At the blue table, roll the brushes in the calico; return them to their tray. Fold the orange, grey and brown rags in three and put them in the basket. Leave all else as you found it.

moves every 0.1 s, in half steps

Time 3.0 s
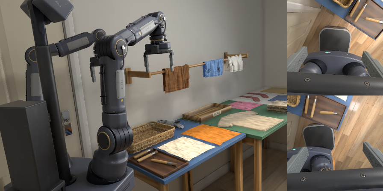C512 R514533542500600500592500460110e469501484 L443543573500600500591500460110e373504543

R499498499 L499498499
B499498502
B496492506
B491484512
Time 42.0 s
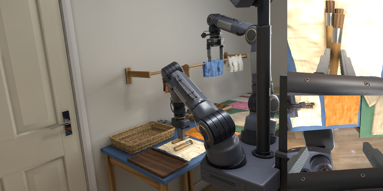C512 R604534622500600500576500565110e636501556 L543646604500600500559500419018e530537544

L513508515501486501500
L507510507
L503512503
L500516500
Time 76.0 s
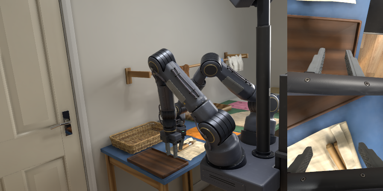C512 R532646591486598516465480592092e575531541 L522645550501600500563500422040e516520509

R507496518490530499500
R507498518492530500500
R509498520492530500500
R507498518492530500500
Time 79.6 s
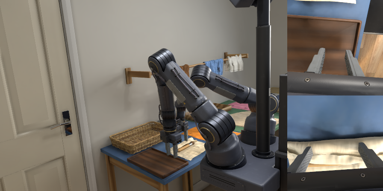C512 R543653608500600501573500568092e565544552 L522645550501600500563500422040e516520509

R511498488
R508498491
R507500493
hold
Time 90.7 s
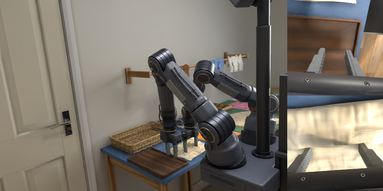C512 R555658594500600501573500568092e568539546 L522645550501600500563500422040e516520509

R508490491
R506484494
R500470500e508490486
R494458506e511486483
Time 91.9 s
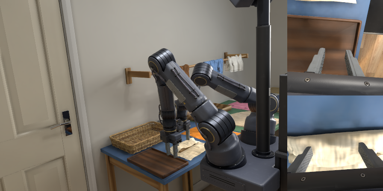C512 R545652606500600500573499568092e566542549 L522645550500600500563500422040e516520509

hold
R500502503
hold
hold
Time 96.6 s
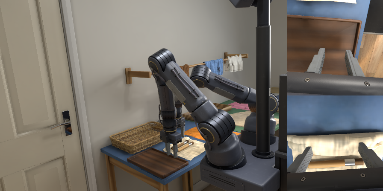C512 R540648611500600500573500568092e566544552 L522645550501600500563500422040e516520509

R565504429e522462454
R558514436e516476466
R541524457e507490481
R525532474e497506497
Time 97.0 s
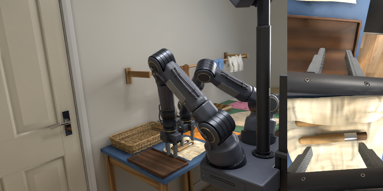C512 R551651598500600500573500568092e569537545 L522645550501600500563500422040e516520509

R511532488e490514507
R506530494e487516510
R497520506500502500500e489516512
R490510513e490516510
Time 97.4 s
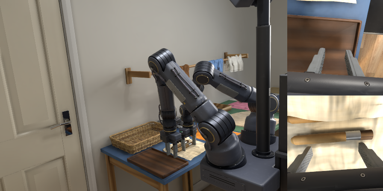C512 R552657597500600500573500568092e567540546 L522645550501600500563500422040e516520509

R489502514
R492498511
R493498510
R492498509
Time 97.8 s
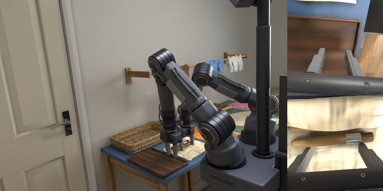C512 R550657600500600500574500568092e566542548 L522645550501600500563500422040e516520509

R495498509
R495498509
R497498506
R497500503
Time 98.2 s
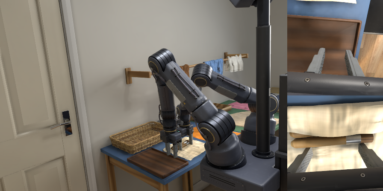C512 R548657602500600500574500568092e566543549 L522645550501600500563500422040e516520509

hold
hold
hold
R504494496
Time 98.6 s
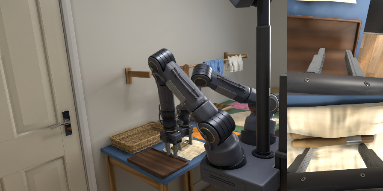C512 R548657602500600500574500568092e566543549 L522645550501600500563500422040e516520509

R507490493
R506480494
R503470500
R496466507
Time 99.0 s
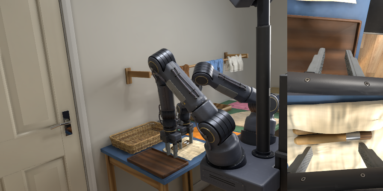C512 R549654601500600500574500568092e567541547 L522645550501600500563500422040e516520509

R486466517
R466474542e491516519
R446484562e480536539
R439498569e477546550
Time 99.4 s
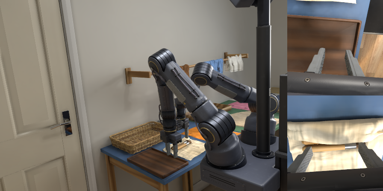C512 R541648609500600500574500568092e566543551 L522645550501600500563500422040e516520509

R448504561e480546550
R460514548
R471524536
R485534519
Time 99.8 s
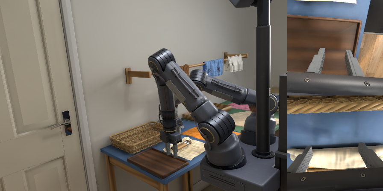C512 R532651619501600500574499568092e562551560 L522645550500600500563500422040e516520509

R496536507
R503524497
R506512497
R507504493
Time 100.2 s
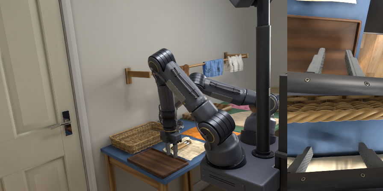C512 R532657620500600500574500568092e561555562 L522645550501600500563500422040e516520509

R511502488
R514498486
R514498486
R511498488
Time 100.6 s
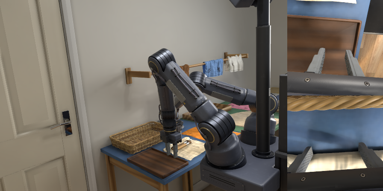C512 R534657618500600500574500568092e562553560 L522645550501600500563500422040e516520509

R510500490
hold
hold
R503498500
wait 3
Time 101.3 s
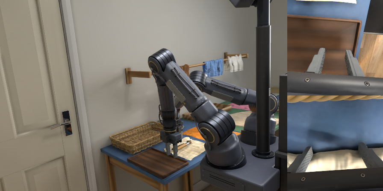C512 R535657617500600500574500568092e562552559 L522645550501600500563500422040e516520509

R501492501
R501486501e498500496
R500482500
R503484497
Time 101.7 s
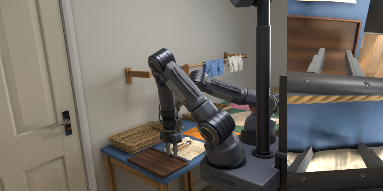C512 R535655617500600500574500568092e562552558 L522645550501600500563500422040e516520509

R508484491
R515488484
R518494481
R519498480
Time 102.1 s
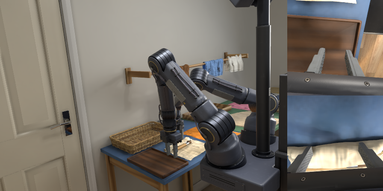C512 R537653614500600500574500568092e563548556 L522645550501600500563500422040e516520509

R521498478
R521496476
R521492478
R522486480
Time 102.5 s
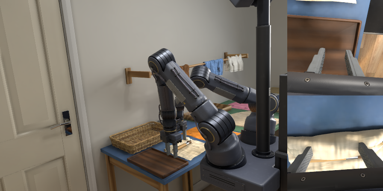C512 R541652610500600500574500568092e565545553 L522645550501600500563500422040e516520509

R521480484e508484483
R518478487
R511484491
hold
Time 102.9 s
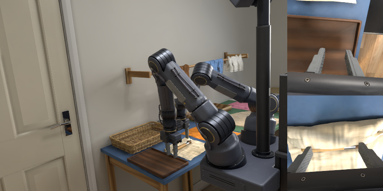C512 R544649607500600500574500568092e567541550 L522645550501600500563500422040e516520509

hold
hold
R508496497500500500497 L506500500500492500494
R517496494500500500497 L510500501500482500500
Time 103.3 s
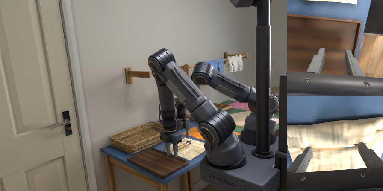C512 R545648607500600500574500568092e567541550 L523645550501600500566499425040e516520510

R522494494 L514498503500478500500
R524494492500502500497 L516498501501476501500
R527492492500502500497 L516498501500472500500
R527492492500500500497 L517498502500470500500
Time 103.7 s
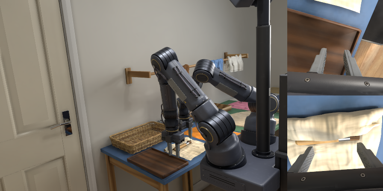C512 R550647605500600500574500567084e569538549 L525645551501600500578500438034e519519511

R528492494500500500497 L518498504500470500500
R530492492500500500497 L518500501499470501500
R531492491500500500497 L518500504500468500500
R532492489500500500497 L518498504500466500500
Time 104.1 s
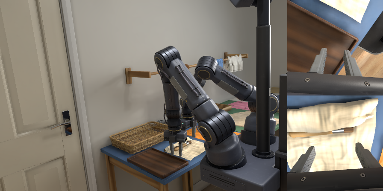C512 R556646604500600500574500567078e571534549 L529645552500600500590500457034e522518514

R532494489500500500497e510488493 L518498504500466500500
R531494491500500500497 L518498504500468500500
R531496491500502500497 L520500505500468500500
R531496491500502500497 L520498505500466500500
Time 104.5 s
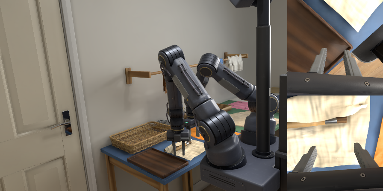C512 R562645602500600500575500567072e574532548 L533645553500600500598500480034e527517517

R529498489500500500497 L519500507500468500500
R529498489500500500497 L520500508500468500500
R531500491500500500497 L523500511500466500500
R532502489500500500497 L524500512500466500500
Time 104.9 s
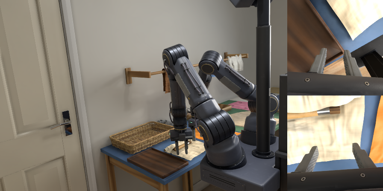C512 R568645600500600500575500567066e576529548 L537645555500600500600500505034e531516520

R534504488500500500497 L526502514500464500500
R534504488500500500497e506492503 L527504515500462500500
R534504488500500500497e507494504 L527506518501462501500
R535506487500500500497e507492507 L527508515500462500500
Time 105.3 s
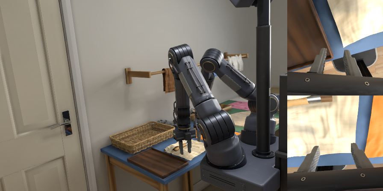C512 R575646598500600500575500567060e578526549 L542646558500600500595500531034e538516525

R534508488500500500497 L527508515500464500500
R531508488500500500497 L526508516500466500500
R527508492500500500497 L524508515500470500500
R524508492500500500497 L521508512500472500500
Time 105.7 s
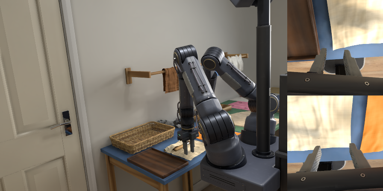C512 R581648596500600500575500567054e580525552 L547648562500600500585500553034e544518530

R518510493500500500497 L517508511500478500500
R514510494500500500497 L514510508500484500500
R508514497500500500497 L511514505500488500500
R507518498500500500497 L509518503500490500500
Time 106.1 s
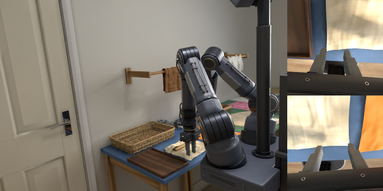C512 R583651595500600500574500567048e581524555 L550651564500600499578500563034e548520534

R507522498500500500497 L507520504500492500500
R506520497500500500497 L504522504501494501500
R503518497500500500497 L506520503501494501500
R501514499500500500497 L504514501501496499500
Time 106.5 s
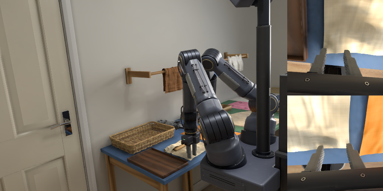C512 R584655595500600500575500567042e579526560 L551656565500600500575500566034e550523538

R501508499500500500497 L503508500
R501504499500500500497
R501500499500500500497
R501498499500500500497
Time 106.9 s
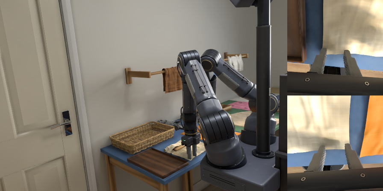C512 R584656595500600500575500567036e579527562 L551656565500600500575500566034e549524539

R501498499500500500497
R501502499 L500500500
R500504500 L500502500
R500506500 L500506500
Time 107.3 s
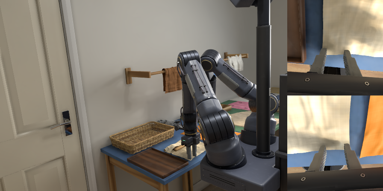C512 R584657595500600500574500567035e579527562 L551657565500600500575500566034e549524539

R500506500 L501506499
R501506499 L501506499
R500504497e494506500 L499506499
R500504497e496506499 L499506499
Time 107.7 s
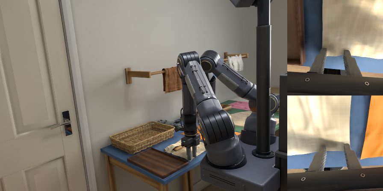C512 R584658595500600500575500567035e578528563 L550658565500600500575500566034e549525540

R500504500e496506502
R500502500500500500497 L501502499
hold
hold
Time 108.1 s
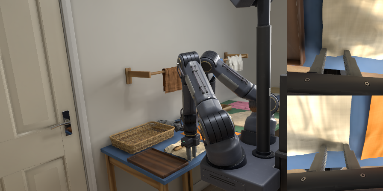C512 R584658595500600500575500567033e578529563 L550658565500600500575500566034e549525541

hold
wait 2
R501502499501500501497 L501502499500500500497
R500502497501500501496 L501502499500500500508
R500502497500500500500 L503502500
